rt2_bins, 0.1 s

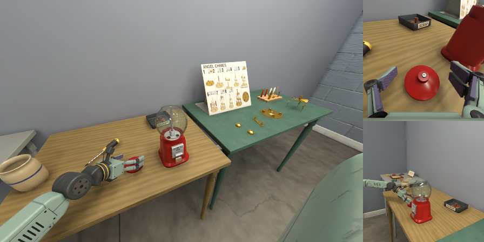R 689 -65 50, 50 -71 -50, -77 -63 11, 112. Base. Camera 230 -49 523, 70 -46 -55, -55 -83 0

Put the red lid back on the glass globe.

0 129 127 123 128 128 128 16 128 128 128
